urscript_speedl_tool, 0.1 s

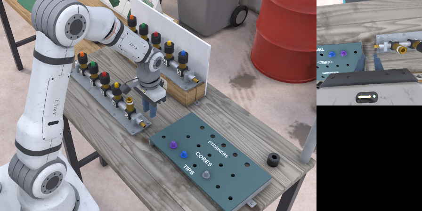R -35 923 921, -1 100 1, -63 -1 77, 24. Base. Camera 1048, 0 70 72, 100 1 0

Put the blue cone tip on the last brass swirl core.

speedl(in_tool([-0.010, -0.221, 0.023, 0.00, 0.00, 0.00]), a=5)
rq_move(199)
set_base([0.000, 0.000, 0.00])
